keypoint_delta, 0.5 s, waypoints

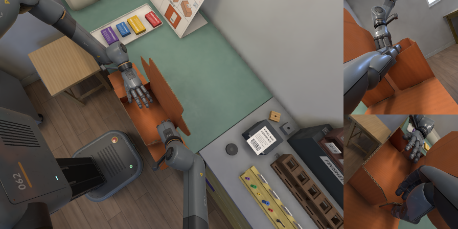R 21 755 93, 15 99 6, -43 1 90, 24, tips 17 26 124, 25 66 124, 6 66 125, -14 67 121. L -130 805 272, 15 87 -48, -54 47 69, 28, tips 58 -103 74, 33 -142 96, 6 -153 102, -22 -144 97. Base. Camera 1595, 5 97 23, 100 -6 0

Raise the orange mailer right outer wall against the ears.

R501468487497499503501499495t500501500i500500500m500500500r500500500 L496512499505498500500503506t499500501i500500500m500499500r501500500 B500500500
